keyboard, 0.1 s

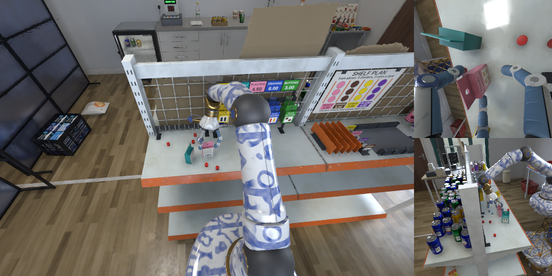R -4 616 533, -14 93 -34, 55 36 76, 76, tips 0 -46 146, 40 23 147, -40 23 147. Base. Camera 681, 0 73 68, 100 0 0

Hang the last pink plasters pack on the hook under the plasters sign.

> f1 x1
